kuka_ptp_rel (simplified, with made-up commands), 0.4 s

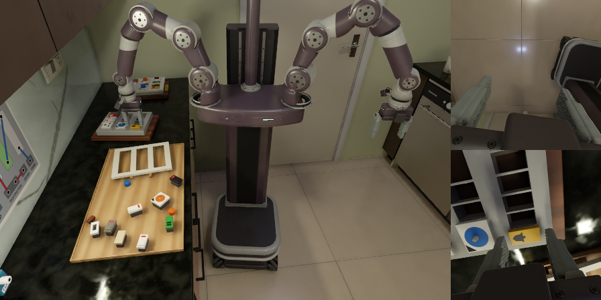R joints 94 20 34 102 0 24 83, 34 -530 74, 0 1 -100, -4 100 1, 54. L joints 70 14 31 100 0 35 -70, 179 525 138, 0 0 -100, 0 -100 0, 94. Torso joints 755. Base. Camera 1131 -27 770, -79 -6 -61, -6 100 -2

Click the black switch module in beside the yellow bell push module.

R: PTP_REL {A1 -11.24, A2 -6.86, A3 0.48, A4 11.48, A5 -0.32, A6 -5.24, A7 -6.95}
R: GRIP(59.2)
L: PTP_REL {A1 0.01, A2 -1.05, A3 2.35, A4 -1.44, A5 0.00, A6 0.13, A7 -0.01}
SET_torso({t1 2.1})
